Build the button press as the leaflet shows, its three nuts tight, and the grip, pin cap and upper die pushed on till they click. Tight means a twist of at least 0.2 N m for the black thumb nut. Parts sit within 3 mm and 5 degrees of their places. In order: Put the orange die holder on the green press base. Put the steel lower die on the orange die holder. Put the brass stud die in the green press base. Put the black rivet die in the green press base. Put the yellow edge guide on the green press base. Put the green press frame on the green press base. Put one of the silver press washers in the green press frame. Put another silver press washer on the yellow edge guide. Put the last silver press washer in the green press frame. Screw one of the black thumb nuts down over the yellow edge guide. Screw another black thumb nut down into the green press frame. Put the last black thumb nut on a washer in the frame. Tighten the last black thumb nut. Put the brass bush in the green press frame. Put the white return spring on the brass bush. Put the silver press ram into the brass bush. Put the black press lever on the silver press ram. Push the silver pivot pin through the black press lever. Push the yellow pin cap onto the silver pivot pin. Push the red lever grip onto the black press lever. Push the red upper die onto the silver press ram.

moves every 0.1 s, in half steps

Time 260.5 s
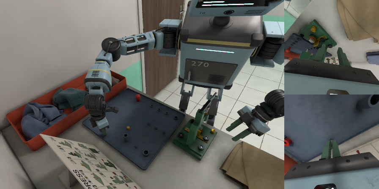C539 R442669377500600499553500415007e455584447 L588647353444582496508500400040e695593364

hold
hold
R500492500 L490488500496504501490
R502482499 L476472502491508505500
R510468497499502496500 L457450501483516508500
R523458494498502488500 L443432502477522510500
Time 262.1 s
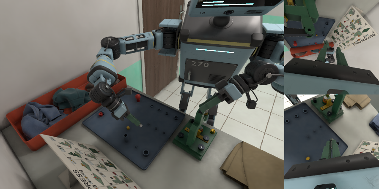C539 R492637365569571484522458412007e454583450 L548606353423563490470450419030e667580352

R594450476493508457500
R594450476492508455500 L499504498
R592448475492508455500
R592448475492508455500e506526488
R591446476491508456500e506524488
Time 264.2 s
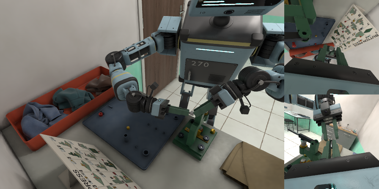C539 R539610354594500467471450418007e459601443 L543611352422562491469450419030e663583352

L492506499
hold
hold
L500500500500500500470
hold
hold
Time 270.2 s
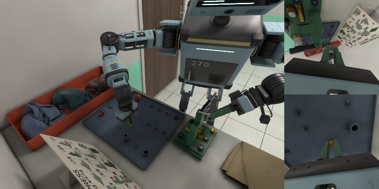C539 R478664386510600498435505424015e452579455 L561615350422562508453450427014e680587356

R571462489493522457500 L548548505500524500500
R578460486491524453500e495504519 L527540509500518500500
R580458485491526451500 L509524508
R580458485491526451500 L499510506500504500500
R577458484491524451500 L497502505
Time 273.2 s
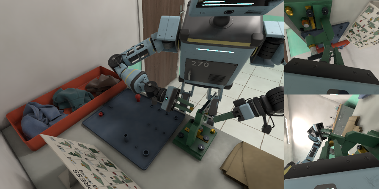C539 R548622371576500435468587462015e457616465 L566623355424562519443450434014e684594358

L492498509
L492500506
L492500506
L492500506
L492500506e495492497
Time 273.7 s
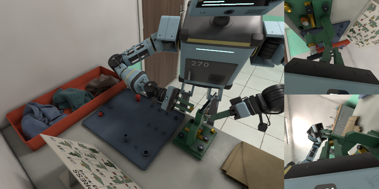C539 R548622371576500435468587462015e457616465 L563623357424562519443450434014e682594357

L492500506
L492500506
L492500506
L492500506
L492500506
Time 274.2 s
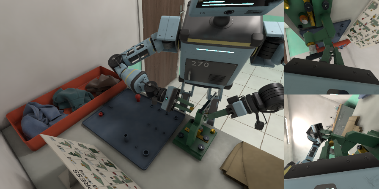C539 R548622371576500435468587462015e457616465 L561623359424562519443450434014e680593357

L491500507
L491500507
L492500506
L492500506
L492500506
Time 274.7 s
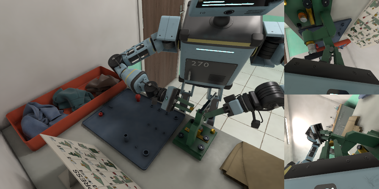C539 R548622371576500435468587462015e457616465 L559623360424562519443450434014e678593356

L494500505
L494500505500500500500
hold
hold
hold
R500498497500502500500
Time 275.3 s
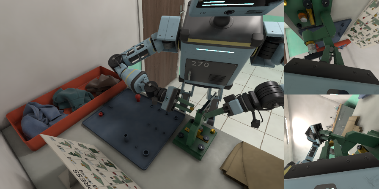C539 R548622370576500435467587462015e457616465 L559623360424563519443450434014e678592356

R502496496500504500500
R505496496
R506498495
R506500495
R505502493
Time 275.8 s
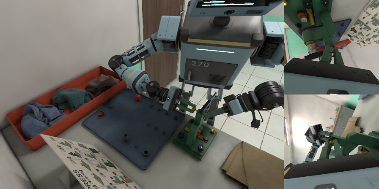C539 R550622369575500434467587463015e457616463 L559623360424563519443450434014e678592356

R505500493
R506500495
R505500496
R505500496
hold
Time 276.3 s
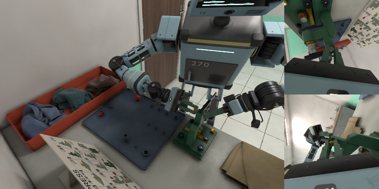C539 R551622367575500434467587463015e458617461 L559623360424563518443450434014e678592356

hold
L498500501500500500500
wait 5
R502500499 L497500502
R503500498 L495500504
R505500496 L494500505
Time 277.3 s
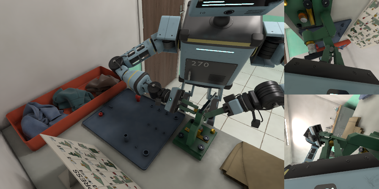C539 R551622367575500434467587463015e458617460 L559623360424563518443451434014e678592356

R506500495 L491500507
R508500494
L490500510
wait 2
R508500494
hold
R505500496 L493500508
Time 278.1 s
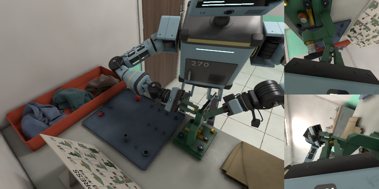C539 R552622367575500434467587463015e458617460 L559623360425563517443450434014e678592356

R503500498 L495500507
R500500500 L497500502
R498500501 L498500501
hold
hold
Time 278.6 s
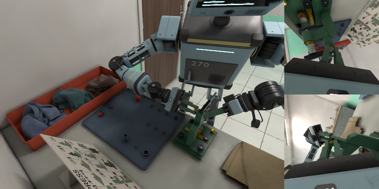C539 R552622367575500434467587463015e458617460 L559623360424563518443450435014e678592356

R497500502500500500514 L501500502500500500514
R497500502500500500513
L500500500
hold
R498500501 L503498498
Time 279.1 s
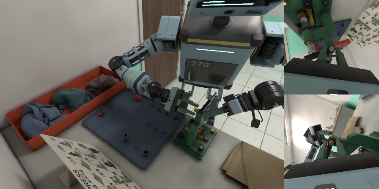C539 R551622368575501434467587463028e458617460 L559623360424563518443450435028e678592356

R494500505 L509494498
R486498514 L517484496
R475498520 L526470494
R465490517 L528452493
R458476508 L520436497
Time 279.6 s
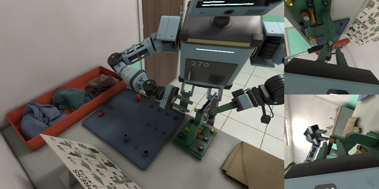C539 R545620371575501434467587463028e456614467 L565614359424563518443450434028e683590357

R455462495 L512422498e506462501
R458454482 L503416500e498458497
R467458481 L500426500e492466496
R476472486 L500450500e493476498
R487482493 L500470500
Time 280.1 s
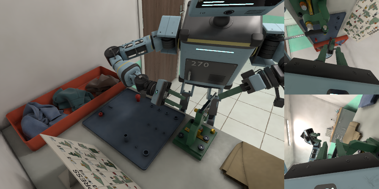C539 R535610368575500434467587463028e452604468 L566596359424563518443450434028e682580357

R495494497
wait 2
L500500500
B500499501
B499496502
B498492504
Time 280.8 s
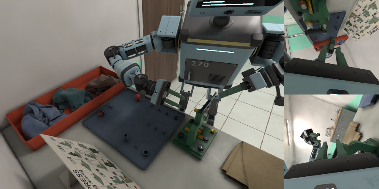C539 R535610367575501434467587463028e452604468 L566595359424563518443450434028e682580357

B496488507
B495484510
B494480512
B494477514
B493474516
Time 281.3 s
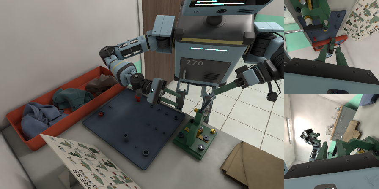C539 R531610371578501437468587462028e444604468 L562595364424563515446450432028e678580367

B492471517
R498500501 B491468518
B491466520
B490465521
B490464522
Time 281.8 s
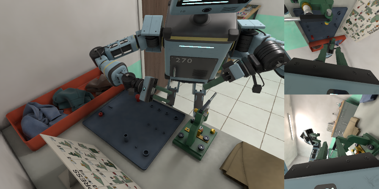C539 R523610377582500443471587459028e429604467 L555595372423563509451450428028e670580383

B490463522
B490462522
B490462522
B490463522
B490465521
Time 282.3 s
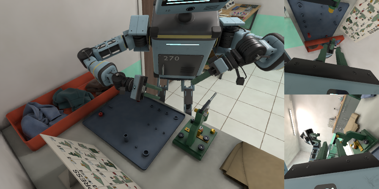C539 R513610383587500450475587457028e412604465 L545595380422563503457450424028e659580402

B491466520
B491468519
B492471518
B493474516
B493477514
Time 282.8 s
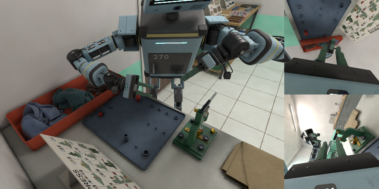C539 R505610387590500457478587455028e398604461 L537595387422563497463450421028e649580416

B494480512
B495483510
B497487507
B498492505
B499496503
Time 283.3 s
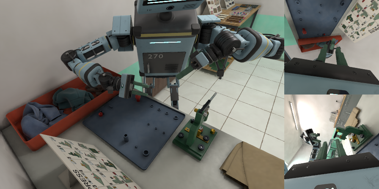C539 R501610389592500460480587455028e391604460 L533595390422563494466450420028e644580423

hold
hold
hold
hold
L498504507507496502521
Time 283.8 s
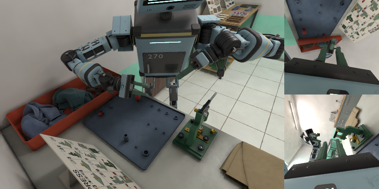C539 R501610389592500460480587455028e391604459 L533595390422563494466451420028e644580424

L497510515517492502500
L495520529530486502500
L492528542542480505500
L492532547548478505500
L492534547549478504500e509508508
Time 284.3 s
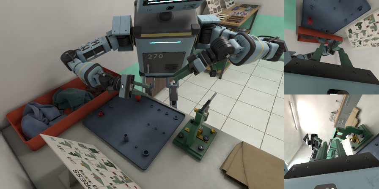C539 R501610389592500460480587455028e391604459 L531602400420560503483481403049e646583425

L493534549551478503500
L492534550552476502500
L492534550551478500500
L492532547551480500500
L491532546553480499500
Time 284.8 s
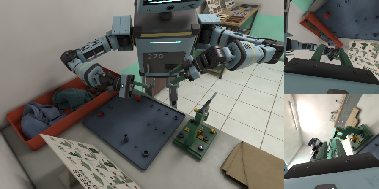C539 R501610389592500460480587455028e391604459 L528611414417554514504530405049e648586427

L485532542553480496500e498506497
L479534537552480494500
L475532533552482494500
L474532531552482494500
L474532528552482492500
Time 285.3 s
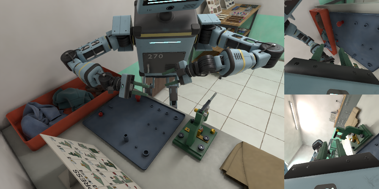C539 R501610389592500460480587455028e391604459 L522620424416549525522572434049e645590424

L475532530551484490500e476510483
L474532528551484490500e476510483
L474530528550484489500
L474532528550484489500
L474532528551486487500
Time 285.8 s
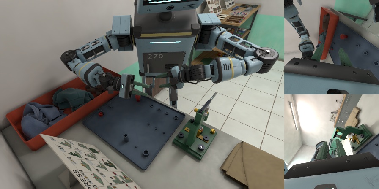C539 R501610389592500460480587455028e391604459 L514629432416542534537591480049e638594420

L472532530553486486500
L472532530552486484500e469516484
L473532527550488483500
L469532522550488483500
L464532519552488482500
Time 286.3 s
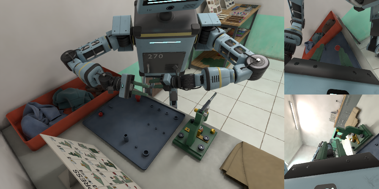C539 R501610389592500460480587455028e391604459 L506638439417535544550581530049e628601415

L458532515551490480500
L456532512551492480500
L455532511549492479500
L453532509551492477500e448544498
L453532509550492476500e451554506
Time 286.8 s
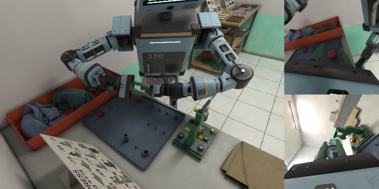C539 R501610389592500460480587455028e391604459 L493647442420527553560544567049e614612413

L456532509547494475500e452554510
L456530509547494475500e453552515
L459528510544494478500e455550518
L469520507532496482500e466534512
L483512504520498489500e477516506
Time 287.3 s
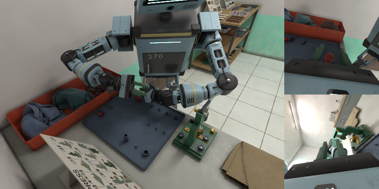C539 R501610389592500460480587455028e391604459 L483654445422521560562504579049e602625416

L491506502509500495500e488504502
hold
hold
hold
L500506500
L501514502
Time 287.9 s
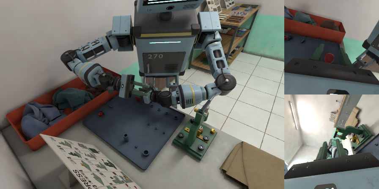C539 R501610389592500460480587455028e391604459 L482655445423520560562501579049e600626417

L501524502500500497500
L502532499
L500536500
L500534500
L500526500
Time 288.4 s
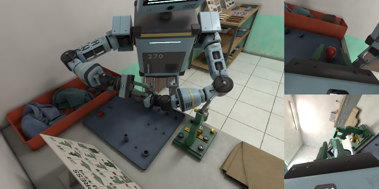C539 R501610389592500460480587455028e391604459 L483664445423521560562500579049e599631420

L500518500
hold
hold
L502500499500498500460
L502500499500500500460
